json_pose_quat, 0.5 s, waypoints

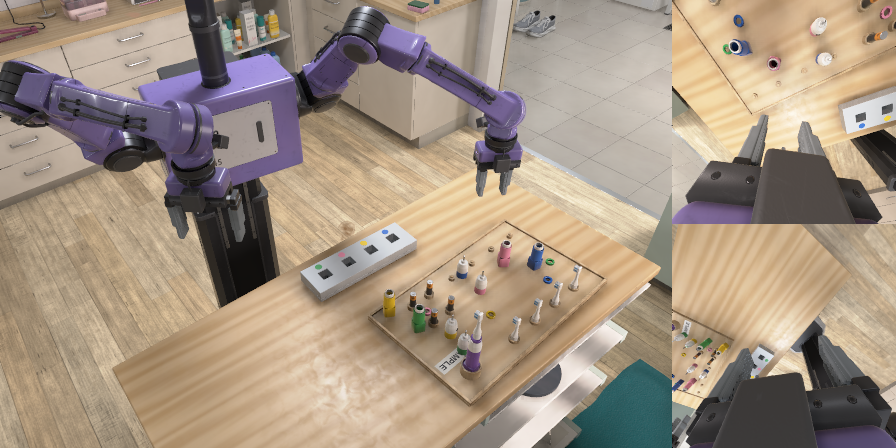R 475 -159 366, 0 0 -100, -57 -82 0, 94. L 466 499 195, -1 -1 -100, -41 -91 1, 44. Base. Camera 1244 -270 1004, -69 32 -65, 46 89 -5
{"right": {"position": [0.475, -0.159, 0.366], "rotation": [0.001, 0.955, -0.297, -0.001], "gripper": 0.094}, "left": {"position": [0.466, 0.499, 0.195], "rotation": [0.003, 0.977, -0.212, -0.004], "gripper": 0.044}, "base": [0.000, 0.000, 0.000]}

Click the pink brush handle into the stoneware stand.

{"left": {"position": [0.543, 0.502, 0.102], "rotation": [-0.002, 0.947, -0.322, 0.001]}}
